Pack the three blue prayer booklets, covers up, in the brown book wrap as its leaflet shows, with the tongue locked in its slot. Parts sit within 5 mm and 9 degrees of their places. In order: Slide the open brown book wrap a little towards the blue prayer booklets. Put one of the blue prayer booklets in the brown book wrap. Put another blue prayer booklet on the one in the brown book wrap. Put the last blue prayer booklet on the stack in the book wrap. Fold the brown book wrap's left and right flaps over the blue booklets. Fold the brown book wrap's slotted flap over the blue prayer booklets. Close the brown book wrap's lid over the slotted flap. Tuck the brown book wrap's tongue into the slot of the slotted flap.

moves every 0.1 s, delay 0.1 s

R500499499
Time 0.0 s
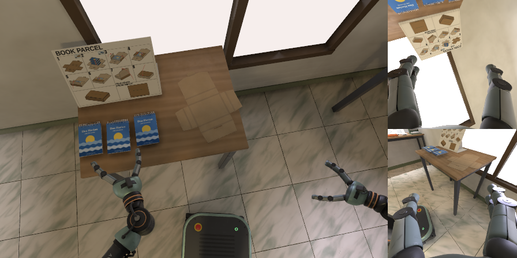C572 R640745278419537545547495588126t500425646i512574647m488574647e674681186 L446710289453527584414463464126t500575645i512426647m488426647e431677175

B502500494
L499499499 B508500480
B516500463
B522500449
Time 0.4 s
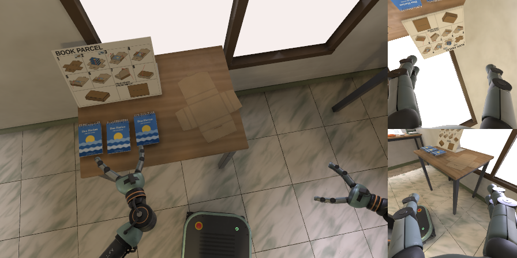C572 R643744276421537549550495586126t500425646i512574647m488574647e674681184 L450710294456526586413463467126t500575645i512426647m488426647e431677179

B524500443
B523500444
R500500500 B519500453
B513500467
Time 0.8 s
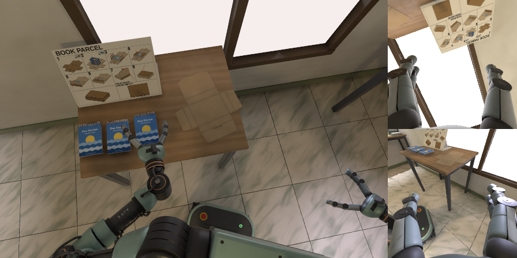C572 R658745271430537561564495577126t500425646i512574647m488574647e673681174 L470710321471527592409463482126t500575645i512426647m488426647e431677209

B506500485
hold
hold
hold
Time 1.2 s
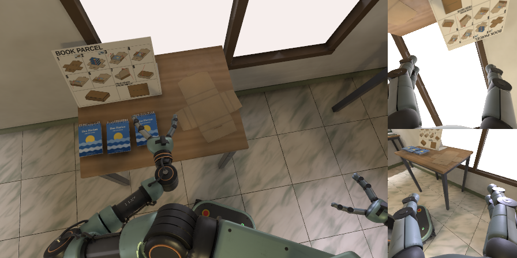C572 R661745268432537564567495574126t500425646i512574647m488574647e672681170 L476710326475527593408463486126t500575645i512426647m488426647e433677219

hold
hold
hold
hold
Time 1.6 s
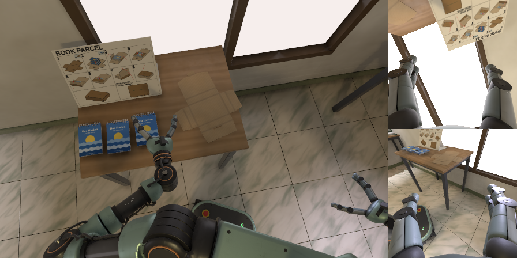C572 R661745268432537564567495574126t500425646i512574647m488574647e672682170 L476710326475527593408463486126t500575645i512426647m488426647e433677219

hold
Lt500502499i500498499m500498499
Lt500509495i500491496m500491496
Lt500518488i500481489m500481489
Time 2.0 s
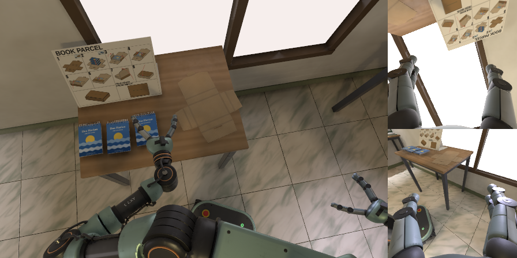C572 R661745268432537564567495574126t500425646i512574647m488574647e672682170 L475710326475527593408463486126t500576645i512425646m488425646e433677219

Lt500523483i500476485m500476485
Lt500519485i500480486m500480486
hold
hold
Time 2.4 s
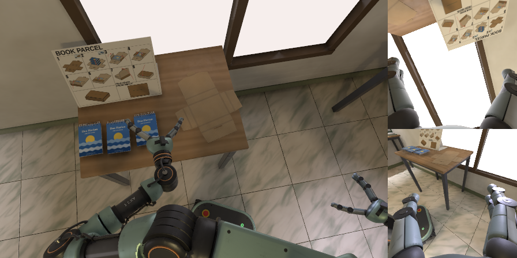C572 R661745268432537564567495574126t500425646i512574647m488574647e672682170 L476710326475527593408463486126t500600628i512401631m488401631e433677219

Lt500501498
hold
R498500501498501500500t500508500i500492500m500492500 L503504502499499499500t500495504i500505503m500505503
R494500502494503500500t500512500i500488500m500488500 L510511506496497497500
R490500503491505501500t500511500i500489500m500489500 L517518510494496495500t500495505
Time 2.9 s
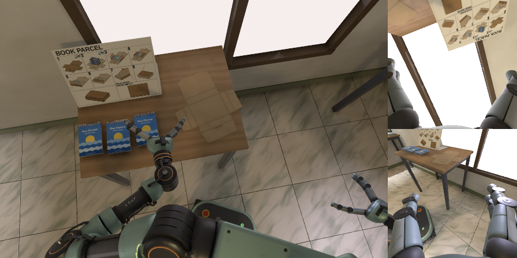C572 R661745269433538564567496574126t500427646i512572647m488572647e672682170 L476711326474527593408463485126t500601626i512399630m488399630e435680217

R488501504489506501500t500509499i500490499m500490499 L523522513492496493500t500495504i500505502m500505502
R488502506488506501500t500507500i500489500m500489500 L525524515491496492500t500495504i500505502m500505502
R486502507487506501500t500506500i500489500m500489500 L527527517491495491500t500499501i500501500m500501500
R483501507485507501500t500506500i500488500m500488500 L529532519489494491500t500491506i500506504m500506504
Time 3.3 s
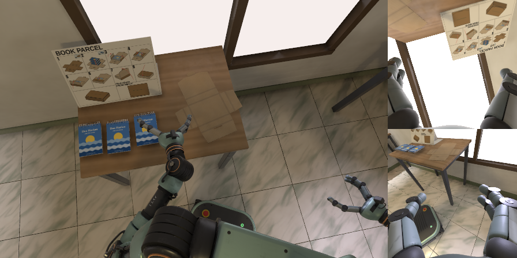C572 R656746270438547562573508568099t500441646i512556647m488556647e672679168 L485721332471540587406471483126t500595632i512407634m488407634e464703212

R482501507484508501500t500507500i500489500m500489500 L531533519488494490500t500499500i500501501m500501501
R482501508484509501500t500507500i500496500m500496500 L532534520488494489500t500493504i500508504m500508504
R482501508484508502500t500508500i500495500m500495500 L532534520489494490500t500502499i500499499m500499499
R482502508483508502500t500509500i500496500m500496500 L531533519489494490500i500498499m500498499
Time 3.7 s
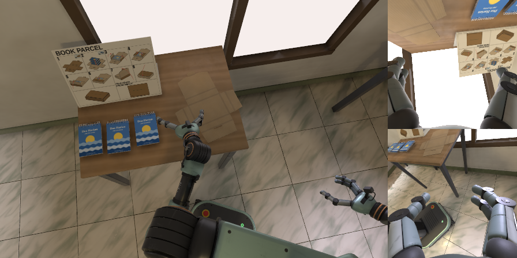C572 R649747274444561557581523554079t500448646i512544647m488544647e671681168 L499736341471558576404482477126t500590635i512411636m488411636e493714221

R483502508483508501500t500499500i500498500m500498500 L530533519488494489500
R483501508484508501500t500509499i500490499m500490499 L530533520488494490500
R482501508483509501500t500503500i500499500m500499500 L530533520488494490500
R482502508483509501500 L531533519488494489500
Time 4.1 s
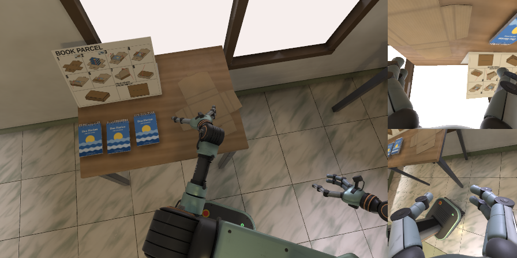C572 R642749277449572546585537537069t500454646i512540647m488540647e663691172 L513752350474574562405491470126t500592634i512409635m488409635e507715238

R483502508484508501500t500501500 L530533519489493489500
R483501508484508501500t500501500 L529532519489493490500
R482501507483508501500 L526527517490495491500
R483502507484508501500 L519521512493497493500
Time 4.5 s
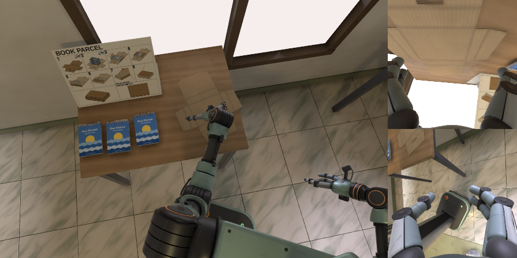C572 R634750281453582533588544514065t500458646i512540647m488540647e651704182 L527767359481587545408500461126t500592634i512409635m488409635e514711257

R485502506486506501500 L510512506496498496500
R488501505489505501500
R493499502494503500500
hold
